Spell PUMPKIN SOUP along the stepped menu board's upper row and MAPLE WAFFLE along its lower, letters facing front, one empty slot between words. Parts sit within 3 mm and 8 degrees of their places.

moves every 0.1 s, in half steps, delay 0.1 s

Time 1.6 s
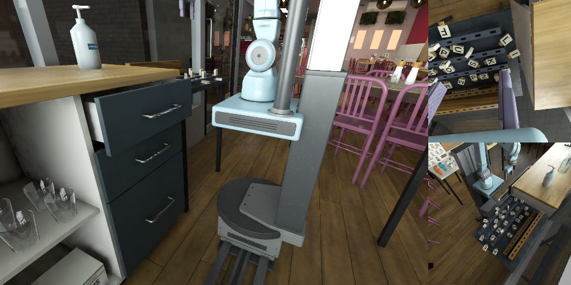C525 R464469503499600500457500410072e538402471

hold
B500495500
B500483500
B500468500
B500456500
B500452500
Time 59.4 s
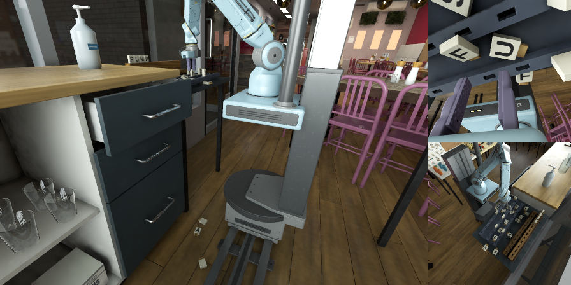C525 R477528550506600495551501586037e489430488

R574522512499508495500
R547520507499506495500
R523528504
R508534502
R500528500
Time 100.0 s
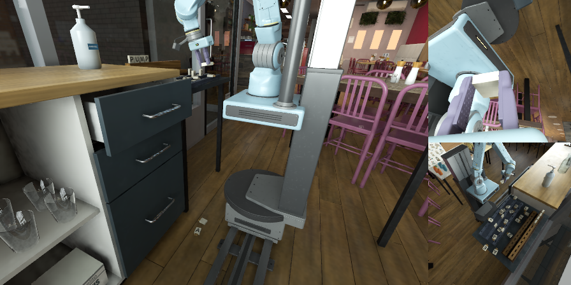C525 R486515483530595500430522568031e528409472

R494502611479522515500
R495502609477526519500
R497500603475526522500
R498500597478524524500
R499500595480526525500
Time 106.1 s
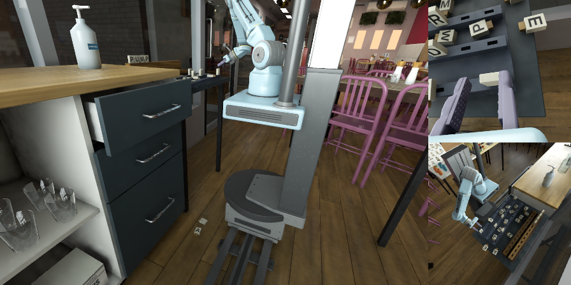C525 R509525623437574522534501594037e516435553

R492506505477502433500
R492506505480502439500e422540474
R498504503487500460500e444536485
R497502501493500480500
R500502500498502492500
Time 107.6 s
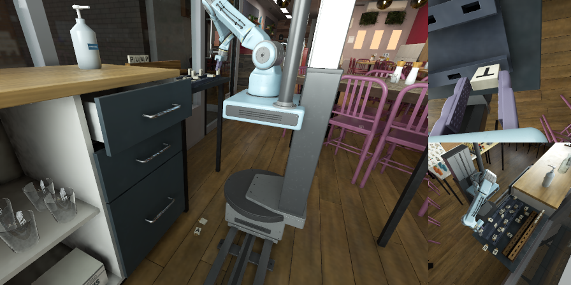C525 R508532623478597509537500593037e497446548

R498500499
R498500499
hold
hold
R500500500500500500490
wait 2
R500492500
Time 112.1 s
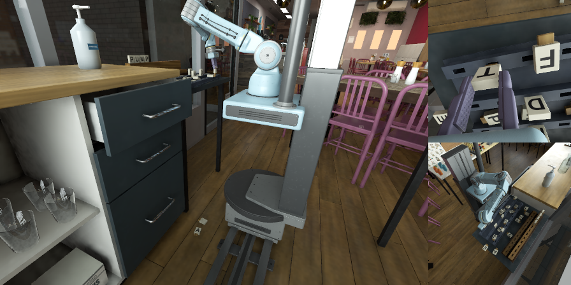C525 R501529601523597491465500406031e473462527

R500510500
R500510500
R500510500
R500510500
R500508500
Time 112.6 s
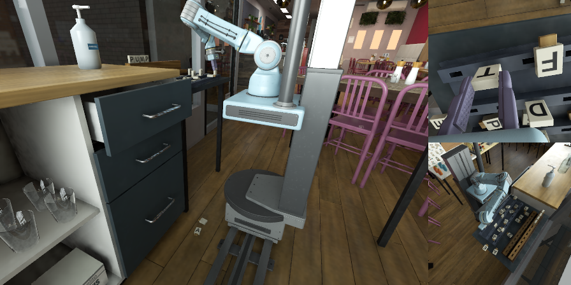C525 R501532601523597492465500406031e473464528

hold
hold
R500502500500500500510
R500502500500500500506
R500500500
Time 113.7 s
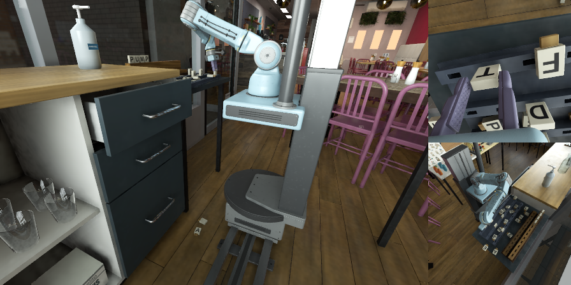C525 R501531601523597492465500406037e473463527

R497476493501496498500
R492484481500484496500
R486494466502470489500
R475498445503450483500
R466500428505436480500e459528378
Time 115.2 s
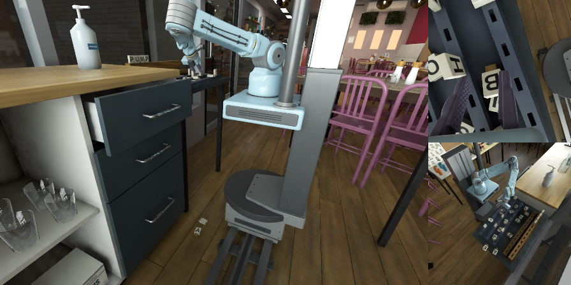C525 R478530556534578553588494453037e471475448

R499514497
R500512500
hold
hold
hold
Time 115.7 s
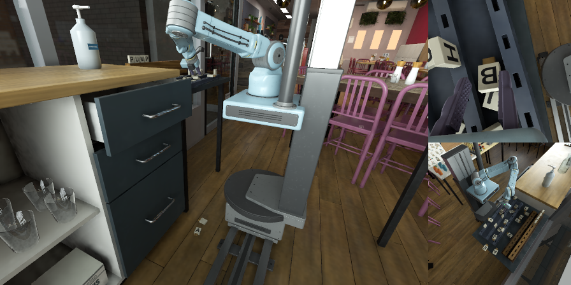C525 R478533555533577555589493455037e471477448

R501514498499500502500
R502528497498498503500
R502526497
R501514498
R501508498
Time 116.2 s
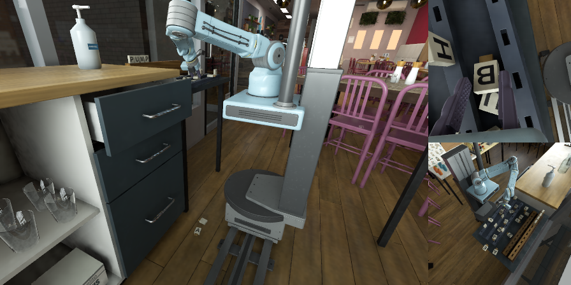C525 R478537555532578554590494456037e471478448

R500504500500500500487
hold
R499500502
R499500502
hold
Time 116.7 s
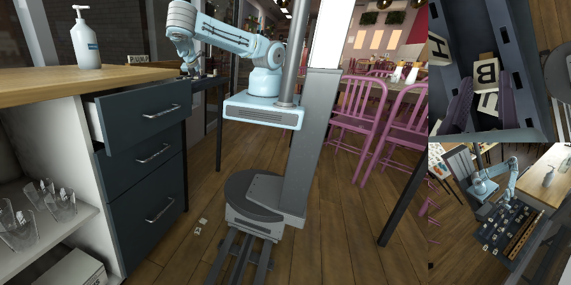C525 R478538555532578554590494456031e470478448

hold
R500500500500500500490
hold
hold
R500492500
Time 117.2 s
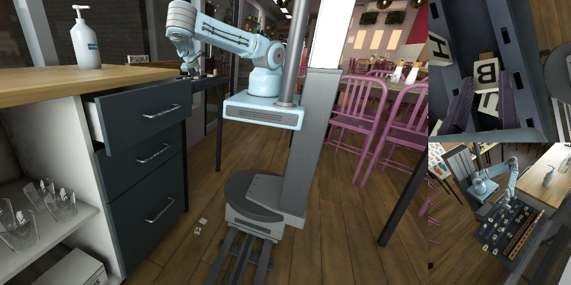C525 R478538555532578554590494456031e470478448

R500482500
R500470500499504502500e504488498
R502464501498510508500e504478505
R505472503493522519500
R510486506488536532500
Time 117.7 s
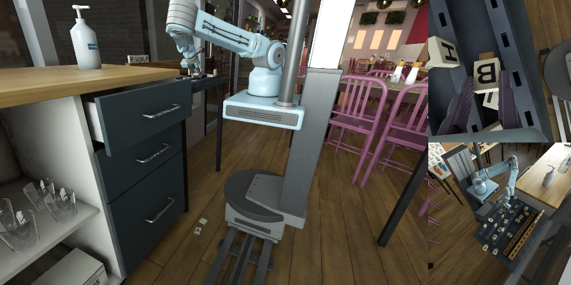C525 R479531555530581550586500448031e471472450

R512492507484550542500
R515494507482558550500
R515496507482560554500
R515494507483560552500
R512492507481562551500
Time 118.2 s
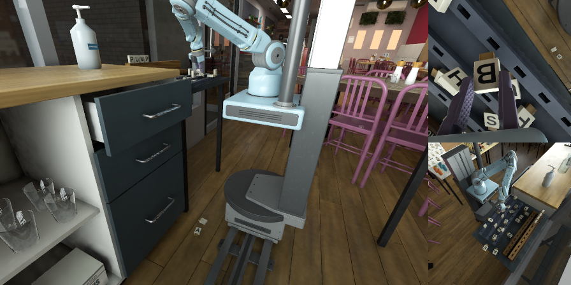C525 R482530557511596526548518414031e475450468

R511492509481560551500e536428573
R513492510482560554500e541432571
R513490510483558552500e546434567
R510490511485552545500e544446559
R508492510486544538500e537460550
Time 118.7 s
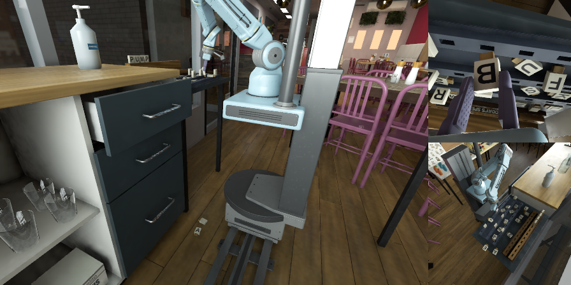C525 R485527560472595514485510402031e486432487

R506500506490528524500
R502506504496512511500
R500510500500504504500
R501510498
R500506500
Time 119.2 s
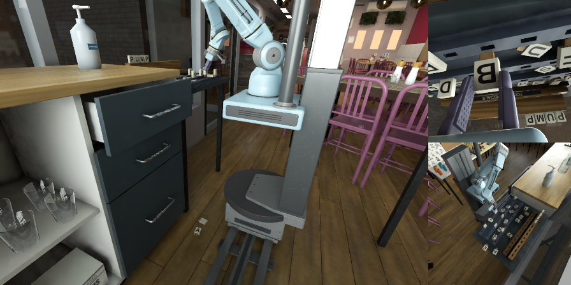C525 R486528561460590515466500406031e489430493

hold
hold
hold
R500502500
R501504498
R501508498
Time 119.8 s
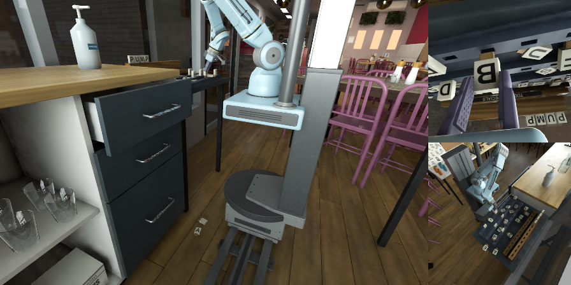C525 R486529561460590515466500406031e488431493

R500508500
R500508500
R500510500
R500512500
R500512500
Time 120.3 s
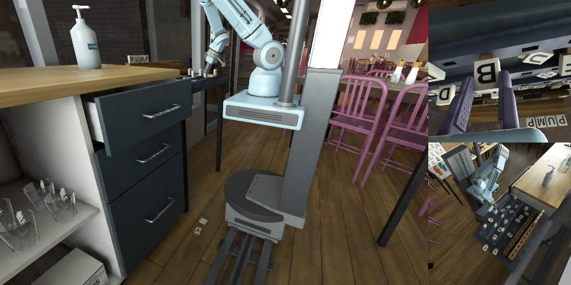C525 R486532561460590515467500406031e487432494

R500508500
R500504500
R500502500
hold
hold
R500500500500500500510
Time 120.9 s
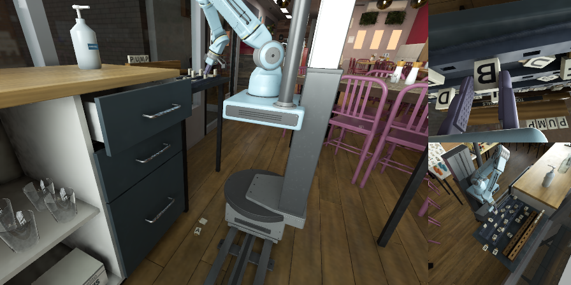C525 R486533561460590515467500406031e486433495

R500500500500500500506
hold
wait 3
R500494500
R500484500
R498464499e521478477
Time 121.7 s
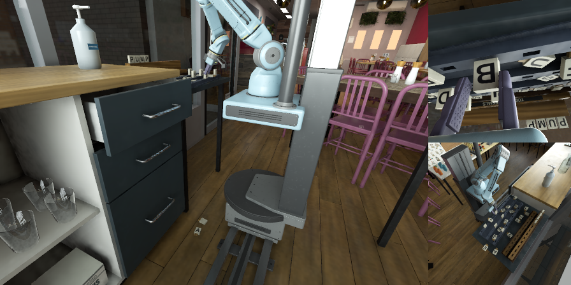C525 R487532561460590515466501406037e487432494

R495450497500506500500e529470466
R489450496501520505500e534470455
R481462493502538513521e529478448
R469478489499562521500e520490440
R461492488498578527500e509500435
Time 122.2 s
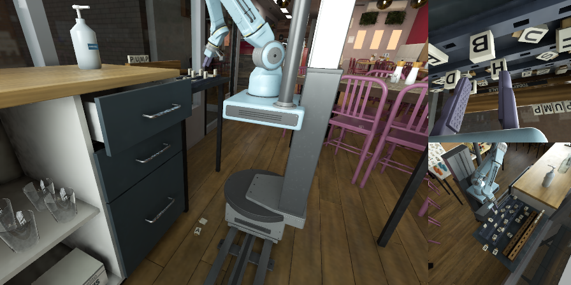C525 R483521559458587524447498415039e495426481

R457498486494584529500e508504437
R458498484490586532500e511502446
R458500484485586533500e521492466
R458500484480584533500e530478492
R464502483478572529500e538468523
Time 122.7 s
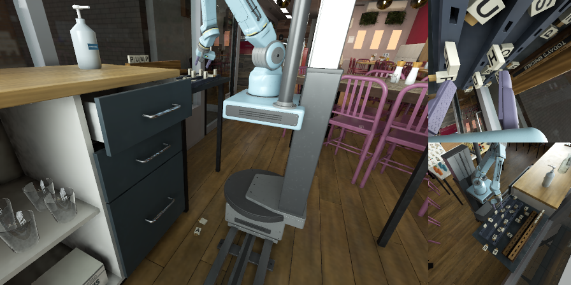C525 R471520555465580549407470481058e499424471

R470504484479560523500e539462547
R472504488480556521500
R474506489480550518500
R477510488479546515500e520482563
R479512488480544514500e504496544
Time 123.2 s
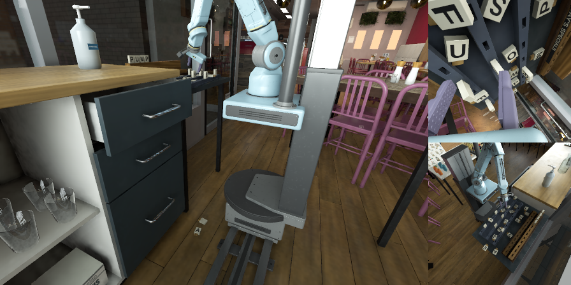C525 R463522552475583550421453539058e508416486

R475520480475550515500e496502546
R469524481469562516500e490506555
R464528478465570516500e482512557
R462530475461576514500
R460530474456580511500
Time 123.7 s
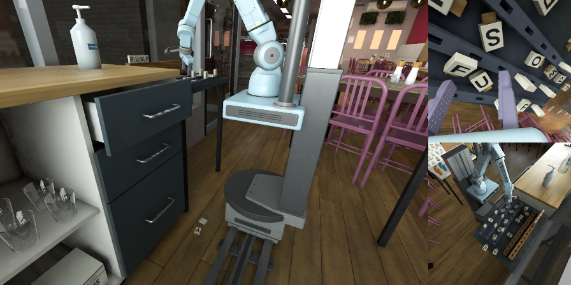C525 R455528546488593536465462586058e504418500

R460530474455578506500
R463528476458574500500
R470524480466560498500
R480518486478540498500e474524512
R490516494489520498500
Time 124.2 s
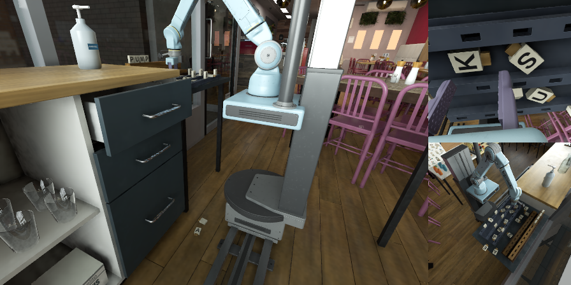C525 R445535540499600504529497596058e496426509

R497516498497506498500
R499514502
R500510500
hold
hold
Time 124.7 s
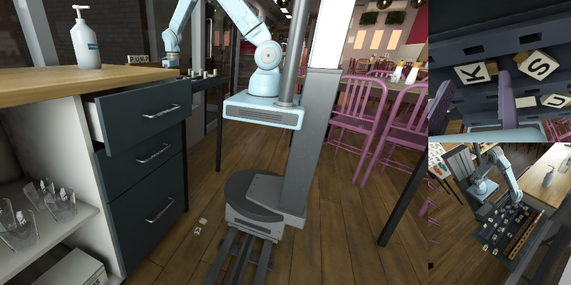C525 R444539539500600501535499594058e493428510

hold
R500514500e489508498
R497526501499500502500e481516493
R497524501
R498514499
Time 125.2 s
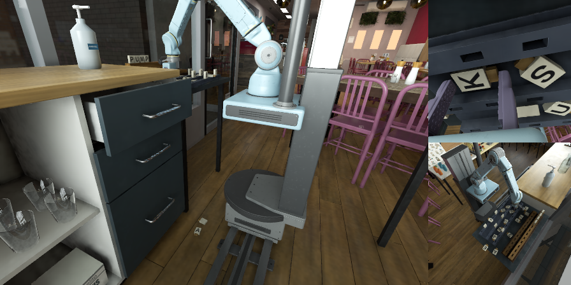C525 R444543539499600501535500594058e491430509

R499508497
R499504497500500500487
hold
hold
hold
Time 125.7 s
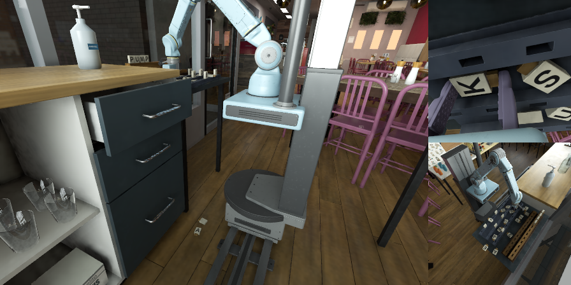C525 R444544539499600500535500594052e490431509

R500492500
R500484500
R498472499500502500490
R497464501498504499500
R485474510498520499500
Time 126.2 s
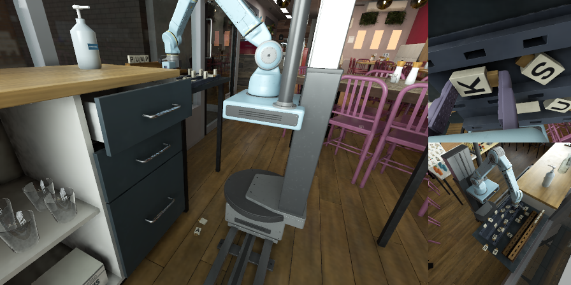C525 R444538539499600500536500593052e492428507

R474492517500536500500e476516478
R473506514501534498500e466526471
R480508509500524500500e472524476
R490510505500512500500e481516484
R497510501e488510488
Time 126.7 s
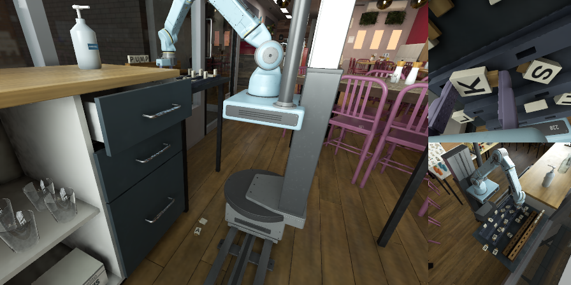C525 R438538542500600500558500581052e486434502

R500508500e493506489
R500504500500500500510e495504492
R500502500500500500506e499502495
hold
hold
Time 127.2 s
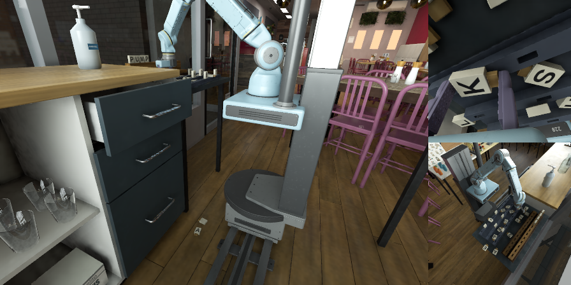C525 R438539542500600500558500581058e485435500

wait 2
R500494500
R502484501
R502472501500496500500
R498466499501488498479
R491470495500468496500
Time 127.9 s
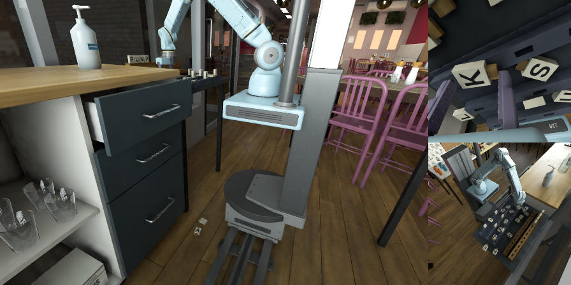C525 R438533542500600501552499586054e487432500

R487482490502446492500
R482490487503426488500
R476490481504410486500
R474490482504404486500
R475490483502402485500
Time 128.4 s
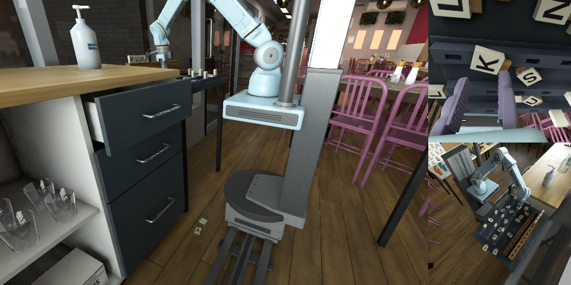C525 R433530538509599507485495599037e486433500

R475490483502404485500
R475492483503412488500
R479492485502428489500
R486496492501448491500
R493504496500474496500
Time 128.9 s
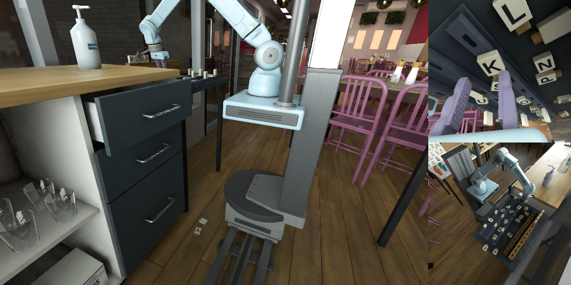C525 R427528534512598517421499562037e485434500

R498512496501490498500
R498514499
R500512500
hold
hold
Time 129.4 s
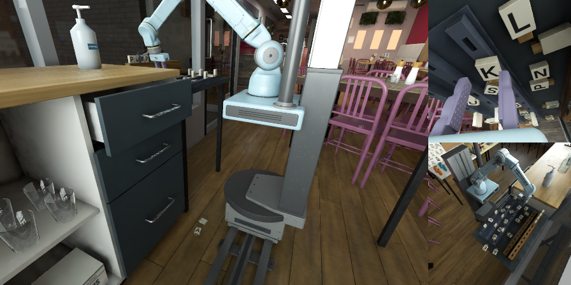C525 R427531534512598518418499558037e484435500

R500500500
hold
R500504500
R498522499499500502500
R498540496e487516511
R499538497
R501526498
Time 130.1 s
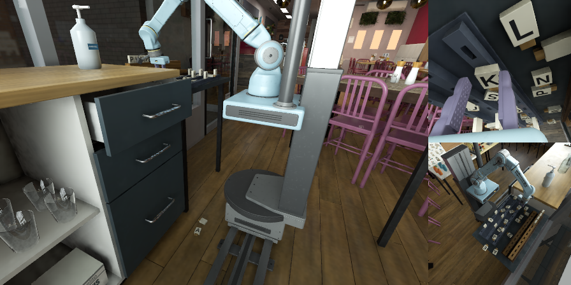C525 R426536533511598517419499558037e482438501

R501514498
R500506500500500500487
R503500499
hold
hold
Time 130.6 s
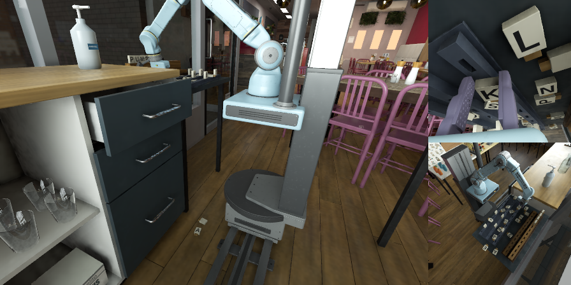C525 R427539533511598517419499558031e481439501

hold
R500494500
R500486500500500500490
R497476505501504503500
R495470513502510508500
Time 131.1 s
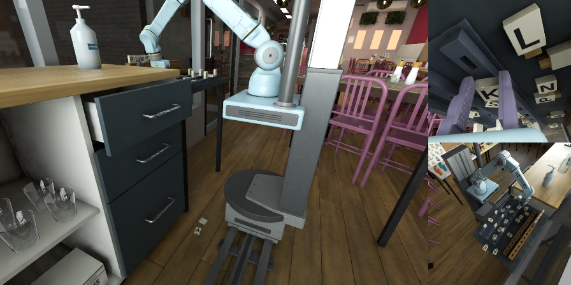C525 R427537533511598517419499558031e483437501

R487468530504522521500
R480466549506534534500
R473460565506542545500
R468454572508542554500
R469450575507540558500
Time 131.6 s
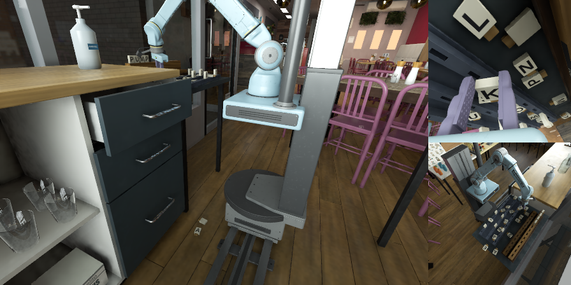C525 R421527545488597522443475578031e489431503

R466448575504538563500
R465448577499534564500
R466448575496530565500
R471454564496524558500
R477460554494518552500
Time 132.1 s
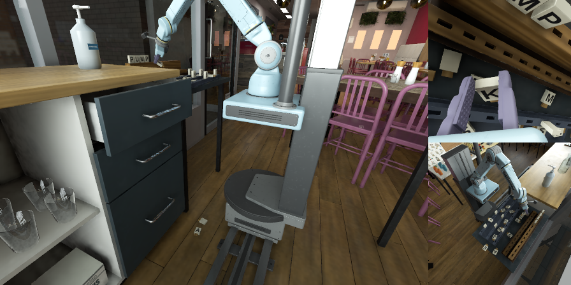C525 R413513566445576534493456589031e498426516

R476462551494516550500
R480462549491514546500
R480464544489512545500
R479466546487512546500
R477462549484512551500
